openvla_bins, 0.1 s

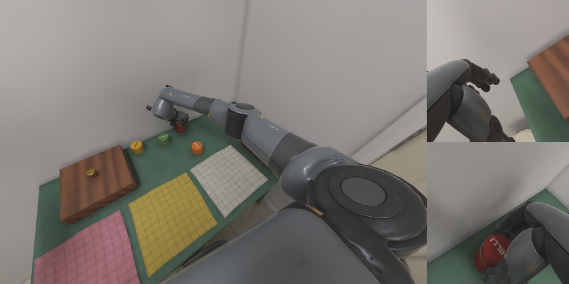R -189 -90 795, -10 61 79, 52 -64 56, 45, tips 17 17 124, 26 78 125, 6 78 124, -13 41 60. L -555 162 282, 1 66 75, 66 57 -50, 96, tips 17 13 122, 29 -106 123, 6 -107 125, -18 -107 121. Base. Head -26 49. Camera 1378, 0 -66 -75

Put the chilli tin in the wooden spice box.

128 127 125 128 128 128 80 128 128 128 128 128 128 128 128 128 128 128 128 128 128 128 128 128 128 255 128 128 128 128 128 128 128 128 128 128 128 128 128 128 128 128 128
